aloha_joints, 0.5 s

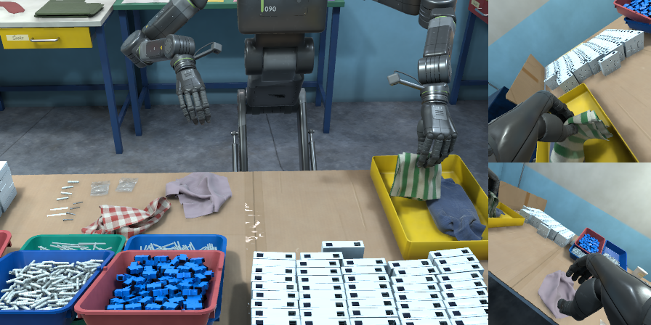R joints 9 50 -12 125 35 -55 33, 466 -248 163, 31 22 -93, 93 12 34, 44, tips 14 18 124, 21 76 125, 4 76 125, -13 77 121, -28 79 109. L joints 86 39 -99 61 75 -35 34, 692 278 145, 11 -13 -99, -99 1 -11, 0, tips 15 -39 126, 22 -54 126, 4 -52 127, -13 -48 122, -28 -49 109. Torso joints 297. Base. Camera 1726 -180 808, -85 3 -53, 4 100 -1
[1.498, 0.674, -1.721, 1.063, 1.315, -0.606, 0.590, 0.00, 0.015, -0.039, 0.126, 0.022, -0.054, 0.126, 0.004, -0.052, 0.127, -0.013, -0.048, 0.122, -0.028, -0.049, 0.109, 0.155, 0.876, -0.208, 2.182, 0.616, -0.957, 0.581, 0.45, 0.014, 0.018, 0.124, 0.021, 0.076, 0.125, 0.004, 0.076, 0.125, -0.013, 0.077, 0.121, -0.028, 0.079, 0.109, 0.297, 0.000, 0.000, 0.000]

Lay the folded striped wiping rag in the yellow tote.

[1.473, 0.674, -1.733, 1.058, 1.259, -0.580, 0.618, 0.00, 0.017, -0.062, 0.117, 0.021, -0.041, 0.121, 0.005, -0.043, 0.123, -0.013, -0.048, 0.122, -0.028, -0.050, 0.109, 0.154, 0.876, -0.207, 2.184, 0.615, -0.958, 0.582, 0.46, 0.015, 0.018, 0.124, 0.021, 0.077, 0.125, 0.004, 0.077, 0.125, -0.013, 0.077, 0.121, -0.028, 0.079, 0.109, 0.297, 0.000, 0.000, 0.000]
